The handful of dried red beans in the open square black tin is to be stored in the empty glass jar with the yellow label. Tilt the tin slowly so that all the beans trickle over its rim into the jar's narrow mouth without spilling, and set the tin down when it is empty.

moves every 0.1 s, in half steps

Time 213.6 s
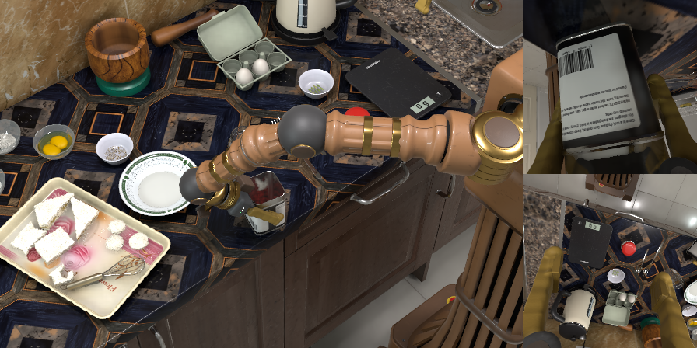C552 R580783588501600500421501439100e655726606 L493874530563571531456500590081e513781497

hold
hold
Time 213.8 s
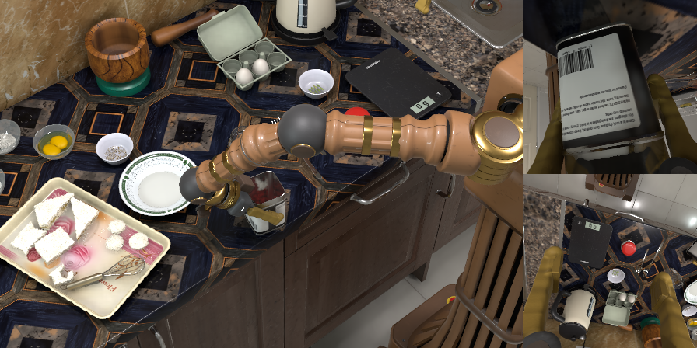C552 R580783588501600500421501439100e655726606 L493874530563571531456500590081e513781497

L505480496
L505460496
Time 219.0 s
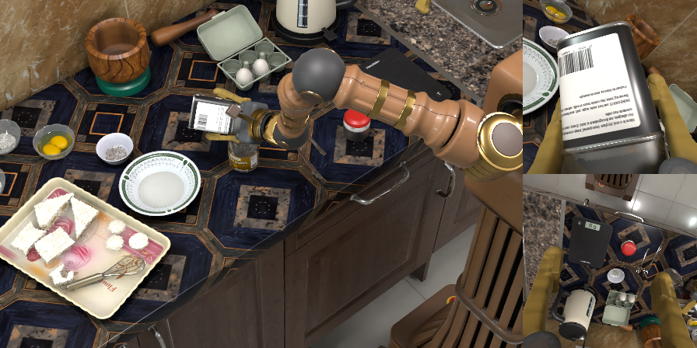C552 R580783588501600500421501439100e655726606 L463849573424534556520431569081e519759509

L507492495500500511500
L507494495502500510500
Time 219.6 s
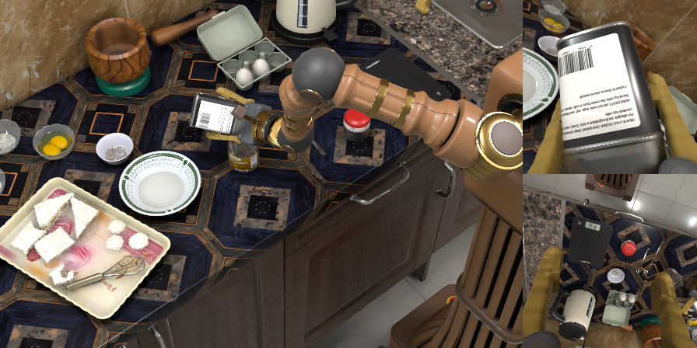C552 R580783588501600500421501439100e655726606 L464848573422528556525432569081e519761512

L507494495501500508500
L507494495499500509500
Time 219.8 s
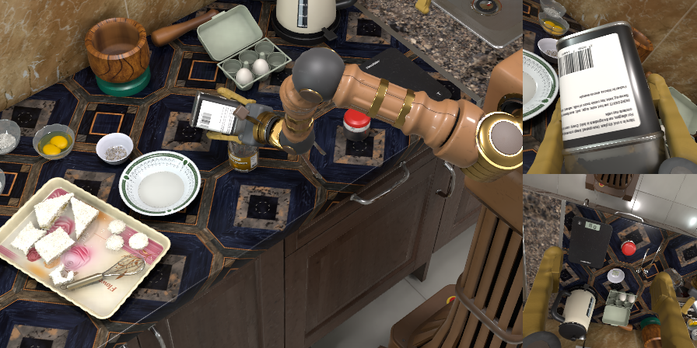C552 R580783588501600500421501439100e655726606 L464848573421526556526432569081e519762512

L505494496499500509500
L505494496499500509500
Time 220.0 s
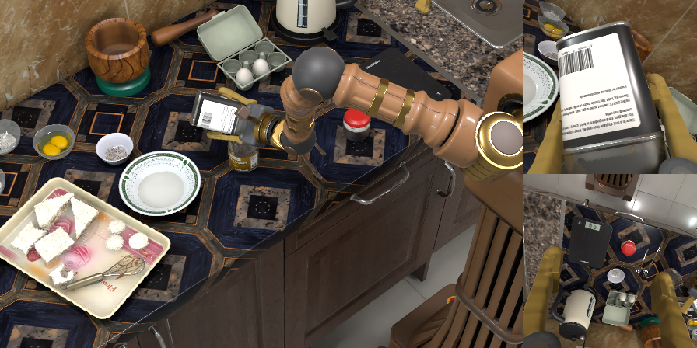C552 R580783588501600500421501439100e655726606 L465848573421525556528433569081e520762513

L505494496501500508500
L505494496501500508500
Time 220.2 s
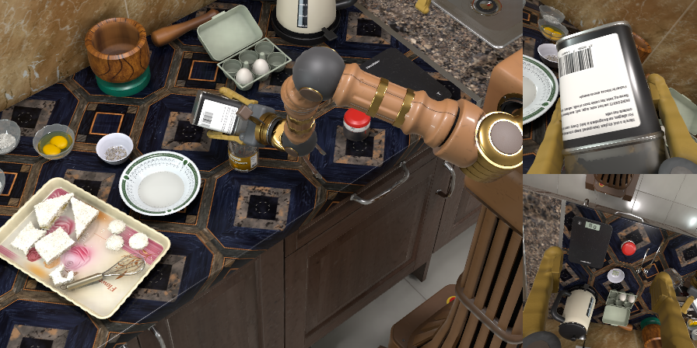C552 R580783588501600500421501439100e655726606 L465847573420523556529434569081e520763514

L505494496501500508500
L505494496501500508500e506522534
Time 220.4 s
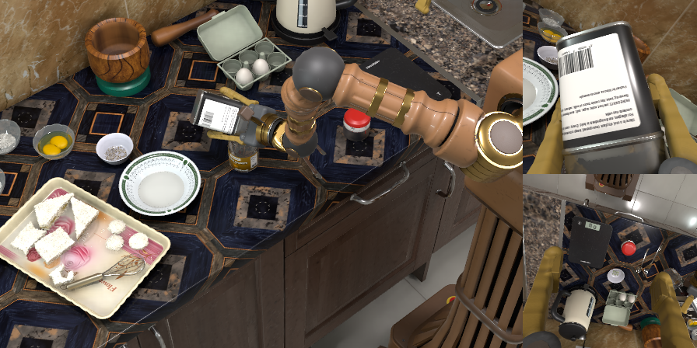C552 R580783588501600500421501439100e655726606 L465847573420521556531434569081e520763514

L505496496501500508500e509522541
L505496496501500508500e512518545
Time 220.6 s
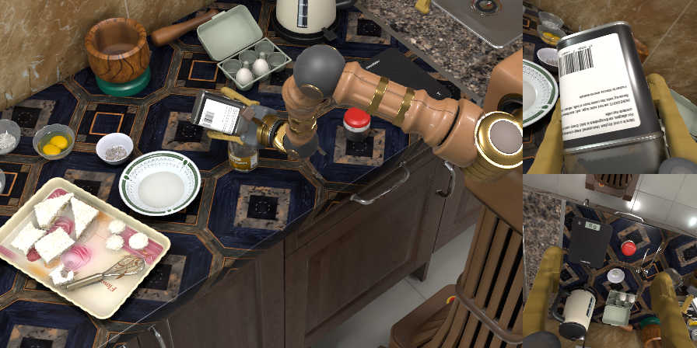C552 R580783588501600500421501439100e655726606 L465847573419519556532435569081e520763516

L505496496501498508500
R503500497 L505494496
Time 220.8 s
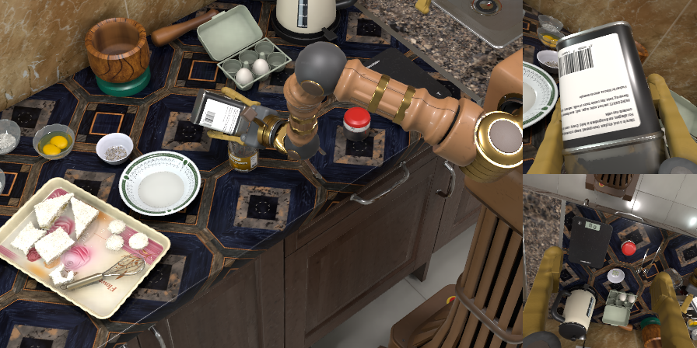C552 R580783588501600500421501439100e655726606 L466847573419517556533435568081e521764518

L505494496500500506500
L505494496500500506500
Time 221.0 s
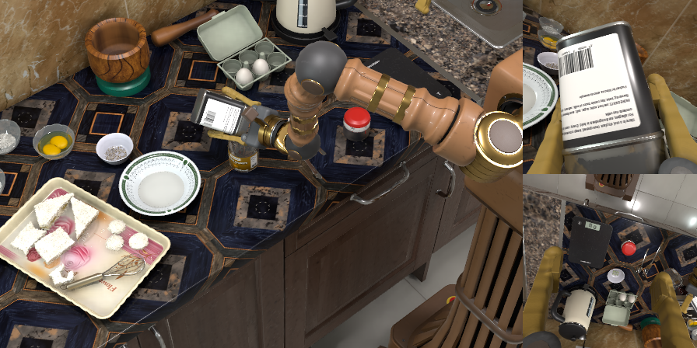C552 R580783588501600500421501439100e655726606 L466847573418516556534436568081e521764519

L505496496500500506500
L505496496500500506500
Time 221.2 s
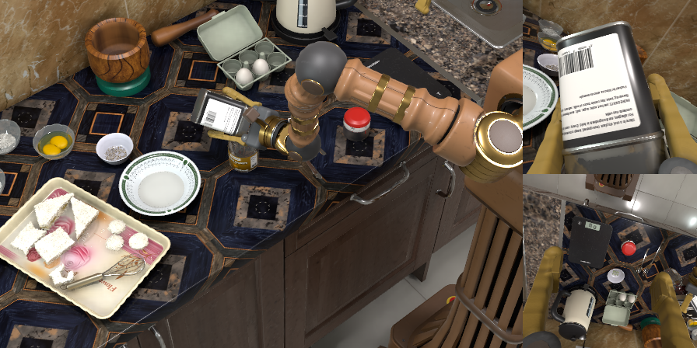C552 R580783588501600500421501439100e655726606 L466847572418514556535436568081e521765519

L505496496500500506500
L505496496
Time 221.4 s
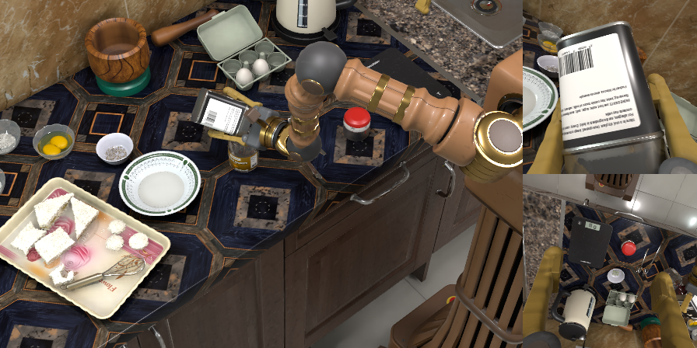C552 R580783588501600500421501439100e655726606 L466847572418513556536437568081e521765520

L505496496500500504500
L505494496500500506500
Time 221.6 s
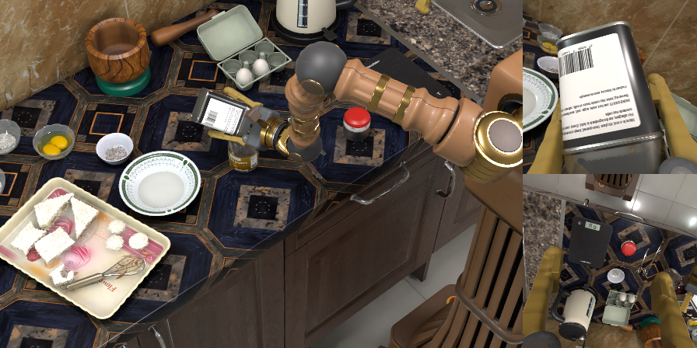C552 R580783588501600500421501439100e655726606 L466847572418512556537437568081e521766520

hold
L505496496500500506500
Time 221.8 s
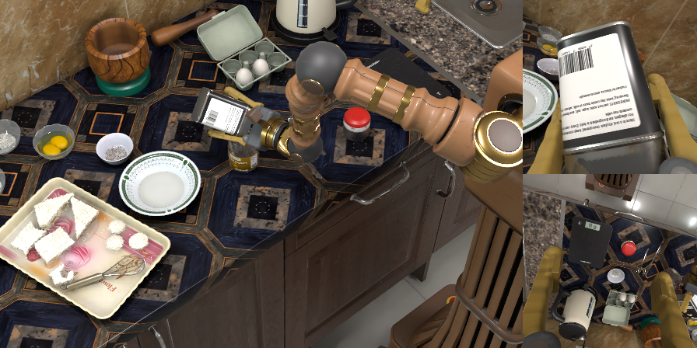C552 R580783588501600500421501439100e655726606 L467846572418511556538438568081e521766521

hold
L505496496501500504500
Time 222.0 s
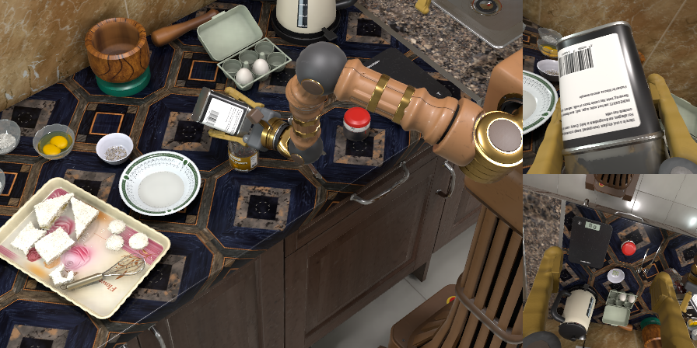C552 R580783588501600500421501439100e655726606 L467846572418510556539438568081e521766521

L505494496501500504500
L505494496500500506500
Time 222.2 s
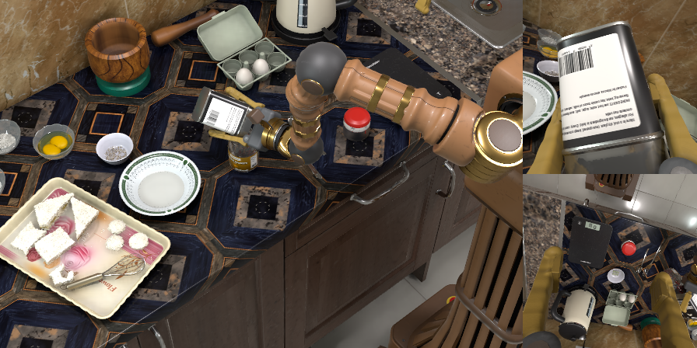C552 R580783588501600500421501439100e655726606 L467846572417509556539438568081e521767521

hold
L505496496500500506500
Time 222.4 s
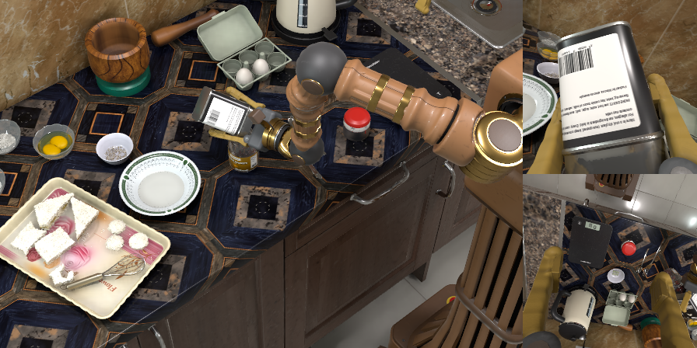C552 R580783588501600500421501439100e655726606 L467846572417508556540439568081e521767522

hold
L505496496500500504500
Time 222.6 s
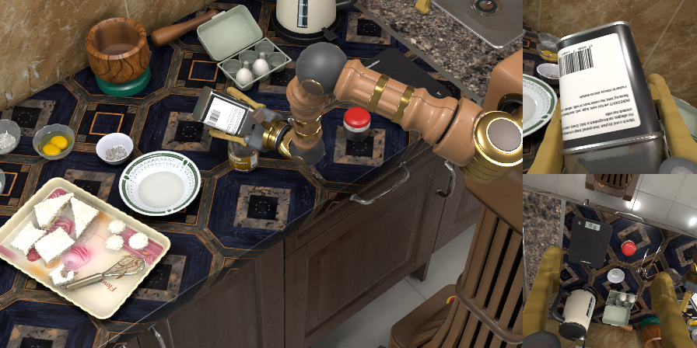C552 R580783588501600500421501439100e655726606 L467846572417507556541439568081e521768522

L505496496500500504500
L505496496500500506500
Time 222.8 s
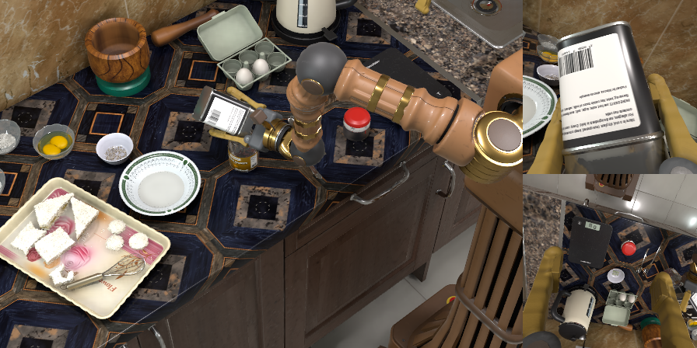C552 R580783588501600500421501439100e655726606 L467846572417506556542440568081e521768522

L505496496
L506496498502500506500
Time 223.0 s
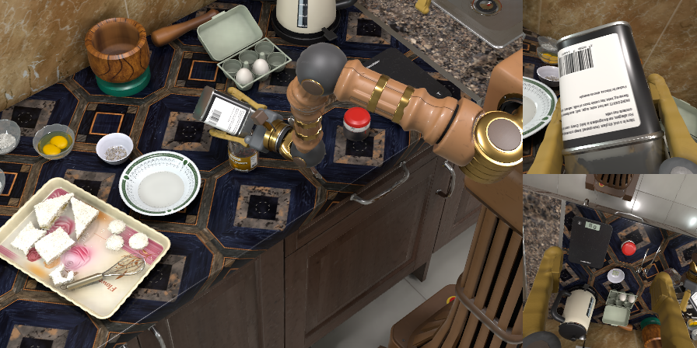C552 R580783588501600500421501439100e655726606 L468846572417504556543440568081e521769523

hold
L506494498500500506500
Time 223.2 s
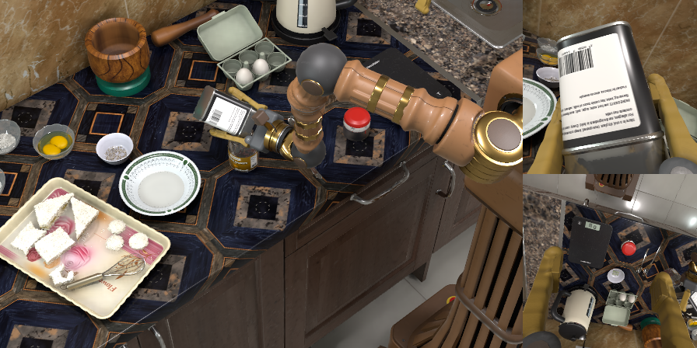C552 R580783588501600500421501439100e655726606 L468846572417503556543440568081e522769523

L505494496500500506500
L505496496500500506500
